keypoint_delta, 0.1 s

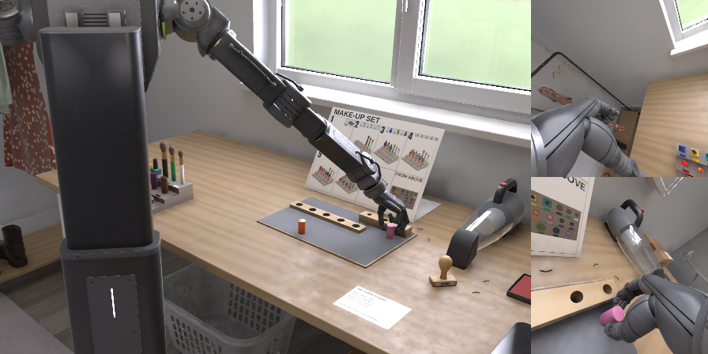R 354 708 1435, 0 100 0, 98 0 -18, 28, tips 13 19 105, 20 60 105, 6 60 106, -8 34 55, -18 33 50. L -488 160 1829, 0 100 0, 13 0 -99, 81, tips 13 10 103, 18 -89 104, 3 -90 105, -11 -90 102, -24 -88 86. Base. Camera 1511, 0 36 93, 100 0 0

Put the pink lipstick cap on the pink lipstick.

R499501500509501498491501501t500505500i500495500m500494500r500500500l500500500 L500500500 B500500500
